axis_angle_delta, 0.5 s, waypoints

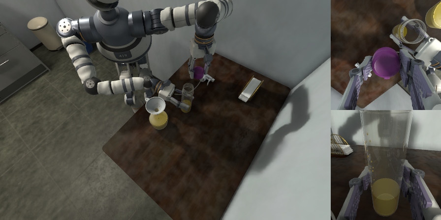R 404 318 77, 55 82 -17, 83 -56 1, 50. L 344 364 226, 8 1 -100, 4 -100 0, 50. Camera 777 205 737, -46 0 -89, 10 99 -6

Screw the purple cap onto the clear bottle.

right position: 0.0 0.0 0.0; gripper: 4.1
left position: 2.3 -4.8 2.3; rotation: -0.06 -0.12 0.99 21.9; gripper: 4.0
